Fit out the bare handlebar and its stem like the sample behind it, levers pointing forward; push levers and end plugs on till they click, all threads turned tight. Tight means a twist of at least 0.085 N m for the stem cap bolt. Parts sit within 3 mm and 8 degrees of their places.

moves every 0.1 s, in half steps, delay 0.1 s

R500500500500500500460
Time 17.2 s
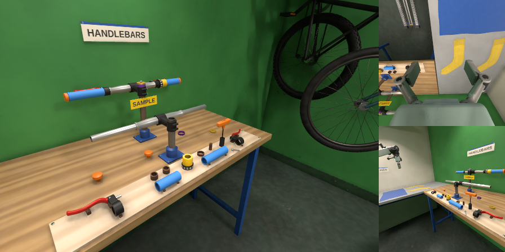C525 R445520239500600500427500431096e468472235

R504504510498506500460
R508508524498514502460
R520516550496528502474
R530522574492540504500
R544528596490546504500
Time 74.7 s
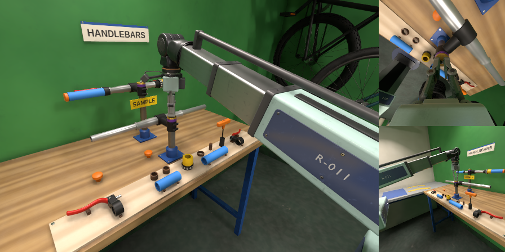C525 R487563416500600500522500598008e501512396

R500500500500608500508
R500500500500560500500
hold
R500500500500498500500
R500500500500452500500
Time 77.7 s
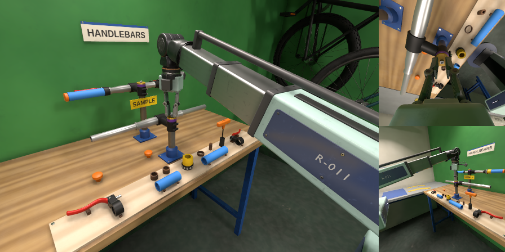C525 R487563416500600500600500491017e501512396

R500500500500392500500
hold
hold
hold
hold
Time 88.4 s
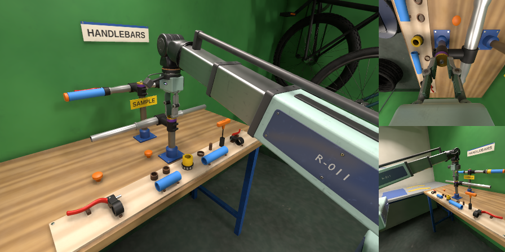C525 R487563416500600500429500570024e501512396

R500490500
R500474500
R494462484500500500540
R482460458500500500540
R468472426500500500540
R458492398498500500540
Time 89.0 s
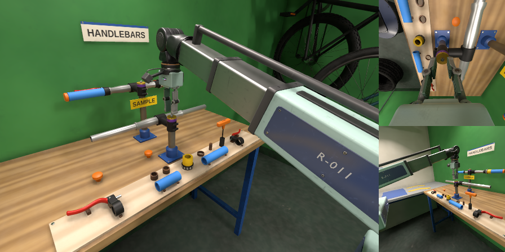C525 R485557412500600500429500570037e499507391

R452514386498502500534
R450534380
R450550384
R452562388
R454568390
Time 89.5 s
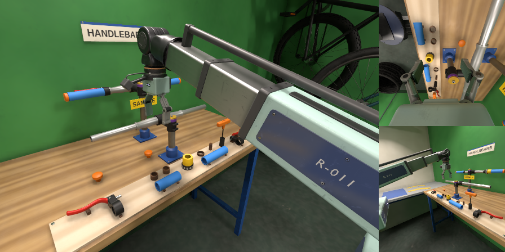C525 R475562389500600499429501571082e491513370

R454570390
R454572392
R456574392
R458574394
R460574394
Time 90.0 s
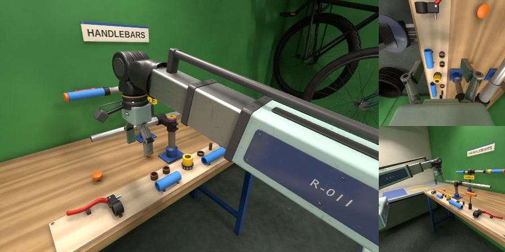C525 R466577367500600499429501571082e484526351

R462572400498502502500
R468564412
R474552430
R482536450
R488522470
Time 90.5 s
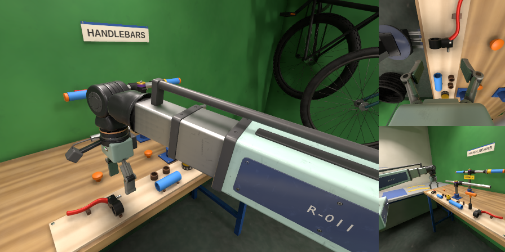C525 R458590348500600499430501571082e480537336

R494510486
R498504494
hold
hold
hold
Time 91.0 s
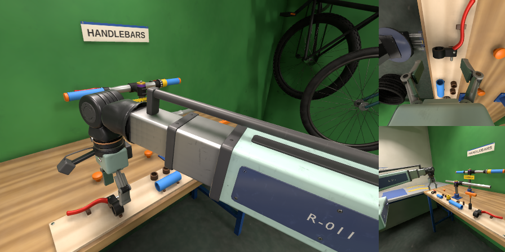C525 R457592346500600499430501571082e480538334

R494518504502502500500
R488536506504506498500
R488552506
R492554504
R498546502
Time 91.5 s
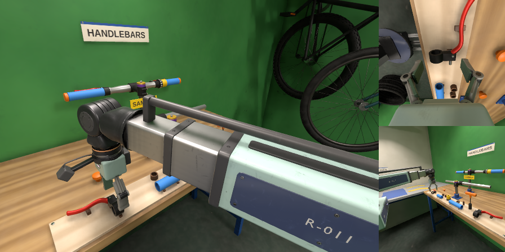C525 R456599346501600500432500573082e478543335

R500534500500500500469
R500518500
hold
R500502500
hold
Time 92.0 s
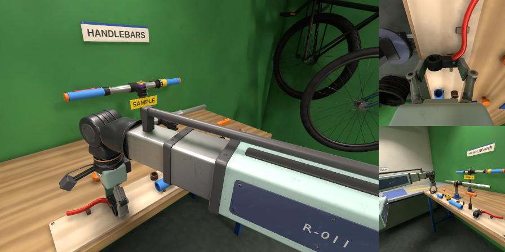C525 R456603347500600500432500573065e478547335

hold
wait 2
R500484500
R494468500
R470450500
R442442498
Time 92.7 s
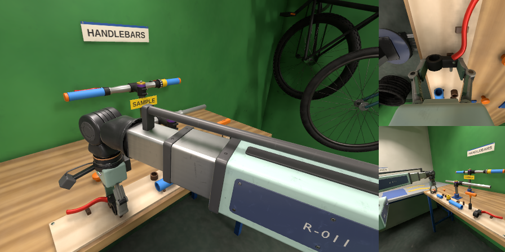C525 R455600346501600500432500573064e476544335

R412440494
R394440492
R384440492500500502500
R384442498
R394446520
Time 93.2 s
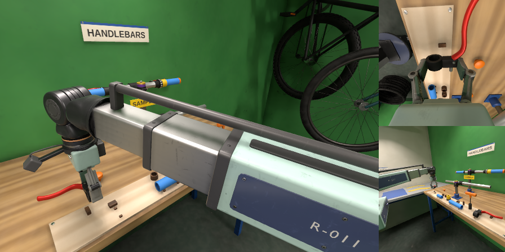C525 R436588346500600501432500573064e457533335

R408452550
R432460586500498502500
R454466610
R470470622
R476472624
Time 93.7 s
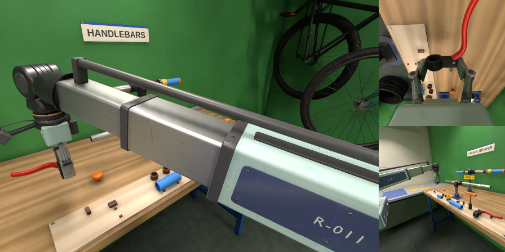C525 R421579359499600500431499573064e442525351

R482476616
R488480604
R502486578
R512492554
R514496530
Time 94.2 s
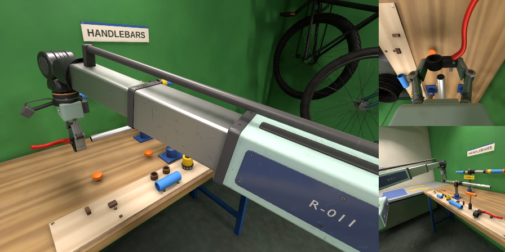C525 R418575380499600500431499572064e439522367

hold
hold
hold
R506500506
R514500514502500498500
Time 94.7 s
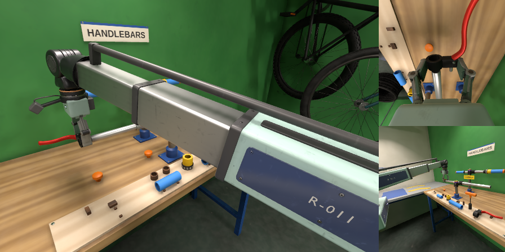C525 R420575384499600501431499572064e441522370

R518500518
R518500518
R520500520
R526500526
R542500540
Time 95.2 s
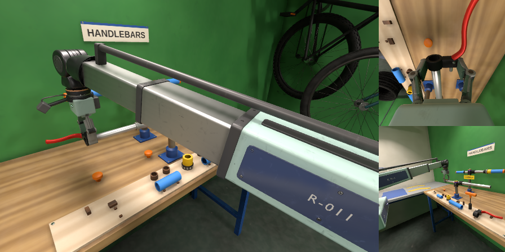C525 R423575387500600501431499572064e443522372

R558498556
R576498572
R586498582
R588500584
R582500578
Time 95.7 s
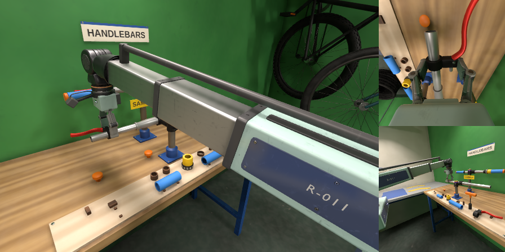C525 R437575400500600501431499572064e454522382

R566500564
R550498548
R534498534
R524500524
R520500518
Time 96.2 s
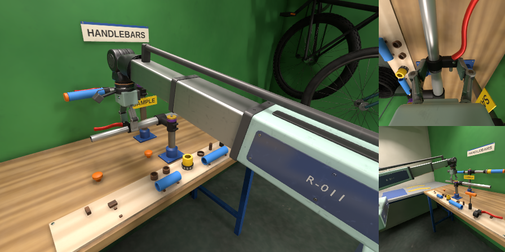C525 R449575412500600501431499572064e467522394

R518500518
R520498518500500500500
R524498522
hold
hold
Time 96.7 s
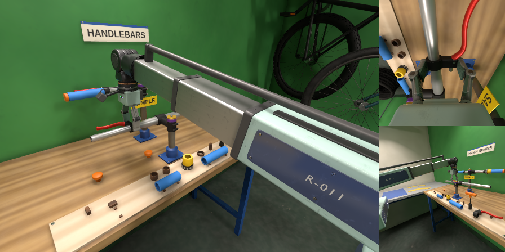C525 R450575412498600500431499572064e469522395

R520498520
hold
hold
R510498510502500498500
R502498502502500498515
R500498500
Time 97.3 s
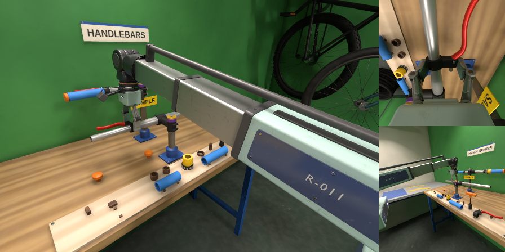C525 R450575412498600499431499572064e469522395

hold
R496500496500500500500
R496498496
R500484498
R502464500500500500503
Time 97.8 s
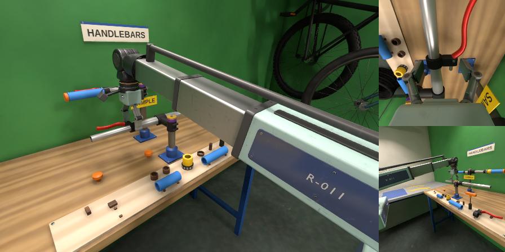C525 R450574413498600500431499572079e469522395

R520444506
R542430516
R572428526
R594428534
R610438538498500502500
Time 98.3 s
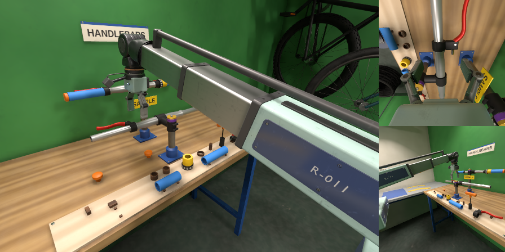C525 R458562415498600500431499572082e473512397

R618448540496500504500
R624466538492500506500
R626478538488500510500
R628492536486500512500
R628502536484500514500
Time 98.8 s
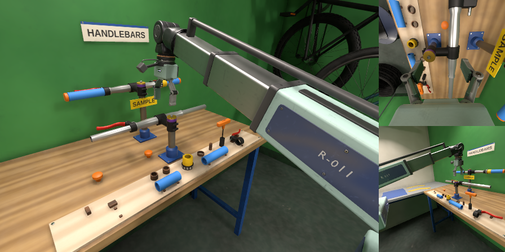C525 R485553424493600494431499572082e502504407

R628514534484500514500
R628524534486500512500
R624538536490500508500
R620550536492500506500
R616562534
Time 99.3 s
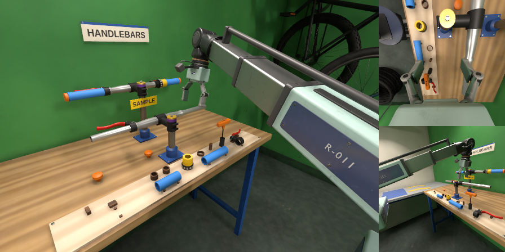C525 R511559431484598485431500572082e529510417

R612570534
R608574532498500500500
R606576534498500502500
R606578534
R608578534498500502500
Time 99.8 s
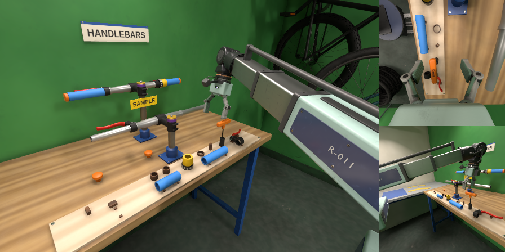C525 R534574437482597483431500572082e550523423

R606576532
R604574532498500500500
R594568528498500500500
R582560524
R560544518
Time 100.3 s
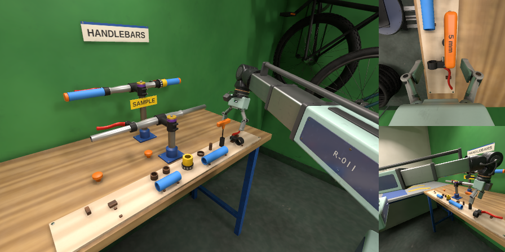C525 R553588443482596481431501572082e565534428

R540530512500500500500
R522516508
hold
hold
hold
